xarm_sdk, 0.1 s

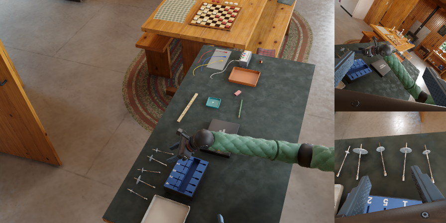R 1002 -378 129, 76 8 -64, 10 -99 -1, 65. L 743 82 449, 34 -94 -7, -86 -34 39, 110. Camera 623 554 1471, 26 -64 -72, -96 -28 -9
right.set_servo_cartesian([1002.1, -377.7, 129.4, -179.0, -49.9, 5.0])
right.set_gripper_position(499)
left.set_servo_cartesian([742.8, 82.2, 448.9, 100.5, -66.7, 10.0])
left.set_gripper_position(850)

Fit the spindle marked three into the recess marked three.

right.set_servo_cartesian([1042.6, -357.7, 102.6, -179.7, -47.0, 6.1])
left.set_servo_cartesian([742.7, 82.4, 449.0, 100.4, -66.8, 10.2])
